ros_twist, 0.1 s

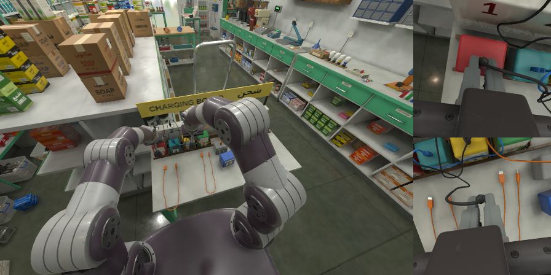R 507 -90 229, 37 -2 -93, -5 -100 0, 11. L 611 112 138, 51 1 -86, 0 -100 -1, 11. Base. Camera 18 -22 772, 64 -19 -74, -29 -96 0

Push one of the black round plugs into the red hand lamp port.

right_twist: {linear: {x: 0.000, y: 0.000, z: 0.000}, angular: {x: 0.00, y: 0.00, z: 0.00}}
right_gripper: {position: 0.000}
left_twist: {linear: {x: -0.001, y: 0.002, z: -0.022}, angular: {x: 0.00, y: 0.00, z: 0.00}}
left_gripper: {position: 0.000}
cmd_vel: {linear: {x: 0.000, y: 0.000}, angular: {z: 0.00}}
